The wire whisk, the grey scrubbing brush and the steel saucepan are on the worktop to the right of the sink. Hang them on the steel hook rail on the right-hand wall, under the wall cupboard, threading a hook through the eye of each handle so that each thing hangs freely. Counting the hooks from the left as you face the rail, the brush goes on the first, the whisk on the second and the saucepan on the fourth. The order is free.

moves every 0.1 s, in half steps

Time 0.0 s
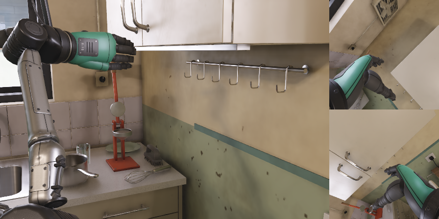C511 R463500438495509600600504504096t515488623i521606624m504606625r487607622l472604602e459560338 L385487547600504493493520402096t515512623i521394624m504394625r487393622l472396602e334576534

hold
E494490
E479466
E461436
E449416
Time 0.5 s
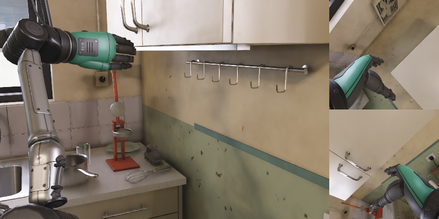C511 R463500438495509600600504504096t515488623i521606624m504606625r487607622l472604602e459560338 L385487547600504493493520402096t515512623i521394624m504394625r487393622l472396602e334576534

E450418
E465443
hold
hold
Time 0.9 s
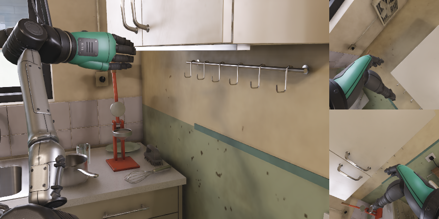C511 R463500438495509600600504504096t515488623i521606624m504606625r487607622l472604602e459560338 L385487547600504493493520402096t515512623i521394624m504394625r487393622l472396602e334576534

hold
hold
hold
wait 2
R500510500e497502489 L500510500e511508503
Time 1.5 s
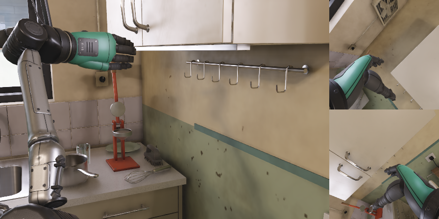C511 R463500438495509600600504504096t515488623i521606624m504606625r487607622l472604602e459560338 L385487547600504493493520402096t515512623i521394624m504394625r487393622l472396602e334576534

R501526501e497510480 L501526501e524524507
R503544500e497524477 L504544501e533542510
R504554501e498536479 L504554501e534550508
R503558500e497540480 L504558501e533554507
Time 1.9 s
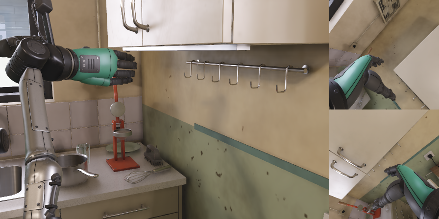C511 R463509438495509600600504504096t515488623i521606624m504606625r487607622l472604602e459564334 L385496547600504493493520402096t515512623i521394624m504394625r487393622l472396602e340583535

R501554501e500542486 L501554501e528550505
R499548499e503540491 L500548500e523544508
R499542499e507536496 L499542499e520538511
R499538499e510534498 L497540497e518534513
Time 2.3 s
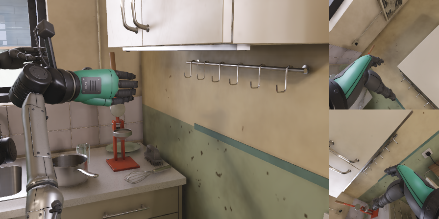C511 R463519438495509600600504504096t515488623i521606624m504606625r487607622l472604602e459573331 L386506547600504493493520402096t515512623i521394624m504394625r487393622l472396602e345593536

R497528500e513528504 L496528499e514524514
R496510499e507512501 L496512499e511508511
Le507498504
R497496497
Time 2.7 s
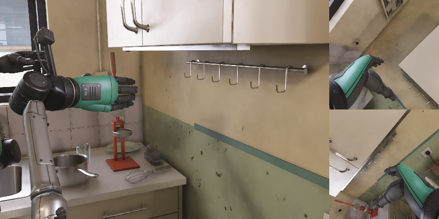C511 R463521438495509600600504504096t515488623i521606624m504606625r487607622l472604602e461576332 L385508547600504493493520402096t515512623i521394624m504394625r487393622l472396602e347596539

hold
hold
hold
R500500489 L514510503503498506500t500495501i500505501m500506500r500506500l500504502
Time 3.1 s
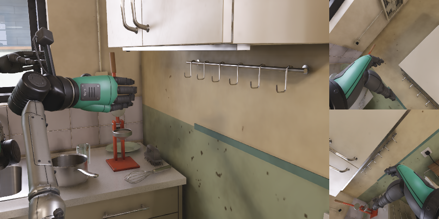C511 R463522438495509600600504504096t515488623i521606624m504606625r487607622l472604602e460576331 L385509547600504493493520402096t515512623i521395624m504394625r487393622l472396602e348596538

R495496473 L528520505506496511500t500489501i500511501m500511500r500511500l500508504
R494494455 L552528507510492518500t500488501i500513501m500512500r500512500l500507504
R492492445 L572530506512492523500t500488500i500512500m500512500r500512500l500505502
R494490435 L586538509514494525500t500488500i500511500m500512500r500512500l501506503
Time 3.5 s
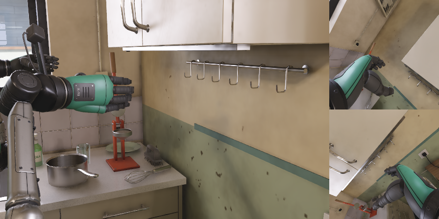C511 R461520429496509600600504504096t515488623i521606624m504606625r487607622l472604602e455576324 L396515548598517499494526404071t515496624i521411626m504410625r488409622l472405607e347598537

R492488431e451516447 L592546515517494525500t500488500i500511500m500512500r500512500l501508503
R491490429e463528469 L591558522520496528500t500488500i500511500m500512500r500512500l500512502
R489490431 L584566526523500528500t500489500i500510500m500511500r500511500l500514501
R489490428 L572574532523504528500t500493499i500504499m500502499r500505500
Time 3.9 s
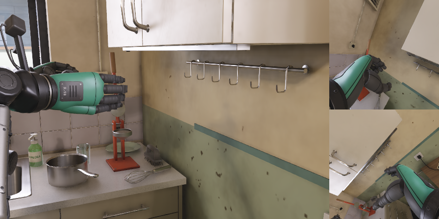C511 R459518415496509600600504504096t515488623i521606624m504606625r487607622l472604602e448581317 L413527553593536504489538408042t515482624i521425626m504425625r488424622l473421609e345602535

R491490427 L561582535524506527500t500502500i500502500m500501500l500499500
R491490427 L547588538524508527500t500499500i500502500m500502500r500501500l500502500
R491488429 L534590539524510527500t500491499i500506500l500503500
R492490434 L519590541524512527500t500499500i500501500m500501500l500501500e480544463
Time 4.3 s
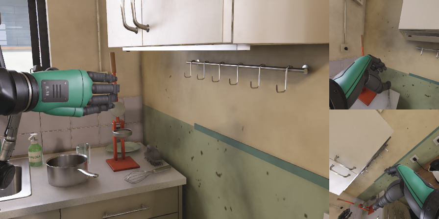C511 R458516400496509600600504504096t515488623i521606624m504606625r487607622l472604602e448589320 L422546560585552506475550417035t515477624i521429625m504426625r488426622l472423609e344611529

R492490439 L507590541526516525500t500495500i500502500m500502500l500502500e474540463
R494492449 L493588541524518524500t500503500i500498500m500501500
R494494460 L482588538521520524500t500502500
R497494472 L469584537521522524500
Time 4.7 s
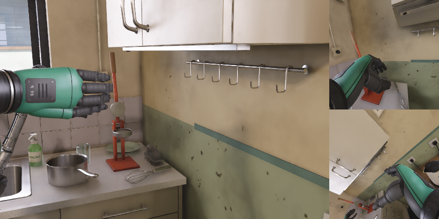C511 R456515391496509600600504504096t515488623i521606624m504606625r487607622l472604602e449591321 L420564568576565504456556430037t515479624i521427625m504427625r488426622l472424609e339619522

R497496480 L461584537521524524500
R498498487 L451580536520526522500
L442576533519526521500
L434572530519528521500
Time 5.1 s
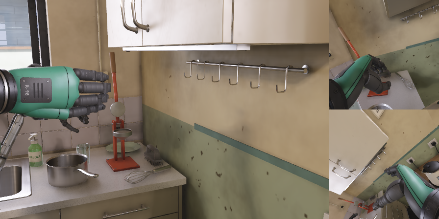C511 R456514388495509600600504504096t515488623i521606624m504606625r487607622l472604602e449591321 L409580575566575501437556447038t515480624i521427625m504427625r488426622l472424609e335622517

L425570528519528521500
L420566525517530520500
L414562522517530520500
L411556519514530520500
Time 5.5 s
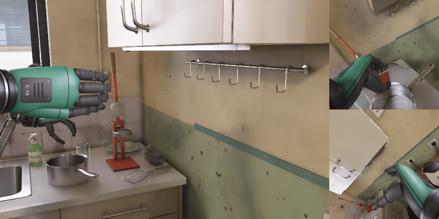C511 R456514389495509600600504504096t515488623i521606624m504606625r487607622l472604602e449591321 L393594580555583498421552468038t515480624i521427625m504427625r488426622l472424609e330622515

L410552515514530520500
L414548511511528517500
L422544508510526515500
L438538506507522513500
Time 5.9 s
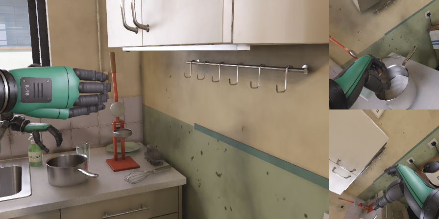C511 R456514389495509600600504504096t515488623i521606624m504606625r487607622l472604602e449591321 L376604582545589495411544488038t515480624i521427625m504427625r488426622l472424609e325618516

L452532503507518510500e472480500
L470530502506514508500e470482496
L483524500503510506500e475486497
L494514500e487494499
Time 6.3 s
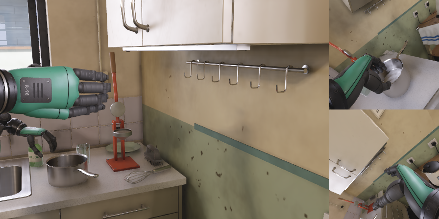C511 R456514389495509600600504504096t515488623i521606624m504606625r487607622l472604602e449592321 L370609582541591493409541498038t515480624i521427625m504427625r488426622l472424609e320615516

L497506500501502501500
L500500500501500501500
hold
hold
L500512500
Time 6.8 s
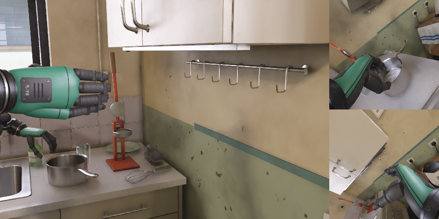C511 R456514389495509600600504504096t515488623i521606624m504606625r487607622l472604602e449591321 L369610582540591494408540498038t515480624i521427625m504427625r488426622l472424609e320615516

L499526501
L499542501
L497550503
L497558503
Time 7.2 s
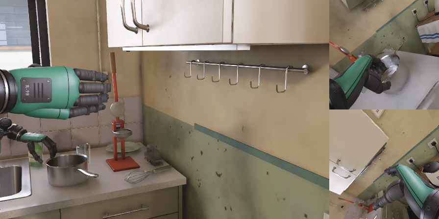C511 R456514389495509600600504504096t515488623i521606624m504606625r487607622l472604602e449591321 L369617582540591494408540498038t515480624i521427625m504427625r488426622l472424609e320617514

L497560503
L499556501
L499548501
L497538500499500499500
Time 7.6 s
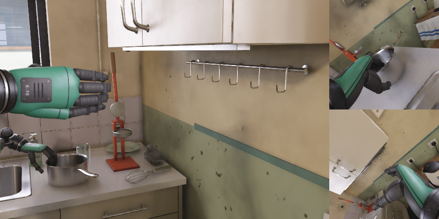C511 R456514389495509600600504504096t515488623i521606624m504606625r487607622l472604602e449591321 L369628583540591494408540498038t515480624i521427625m504427625r488426622l472424609e321620511

L497528500
L499514501500500500500
hold
hold
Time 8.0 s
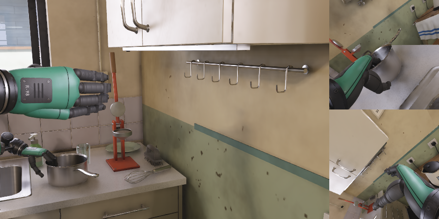C511 R456514388495509600600504504096t515488623i521606624m504606625r487607622l472604602e449591321 L369632582540591493408540498038t515480624i521427625m504427625r488426622l473423609e321621510

Lt500498500i500503500m500502500r500503500l499500500
Lt500496500i500505500m500505500r500505500l499500500
Li500505500r500505500l499500500
Lt500496500i500505500m500505500r500505500l500501500
Lt500497500i500505500m500505500r500505500l500501500
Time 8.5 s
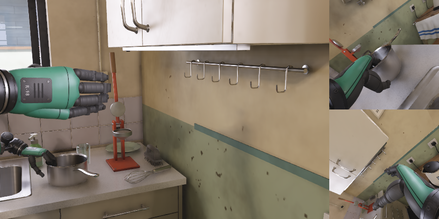C511 R456514388495509600600504504096t515488623i521606624m504606625r487607622l472604602e449591321 L368632583540591493408540498028t515476624i521433625m504432625r488432622l472423609e321621510

Lt500497500i500505500m500505500r500505500
Lt500497500i500505500m500505500r500505500
Lt500497500i500503500m500505500r500505500
Lt500497500i500499500m500505500r500505500
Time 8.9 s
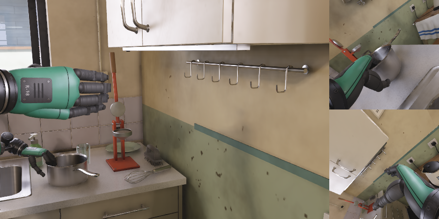C511 R456514388495509600600504504096t515488623i521606624m504606625r487607622l472604602e449591321 L369632583540591493408540498019t515472624i521438626m504439625r488438622l472423609e321621510

Lt500496500m500505500r500505500
Lt500496500i500499500m500505500r500505500
Lt500496500m500505500r500505500
Lt500496500m500501500r500501500
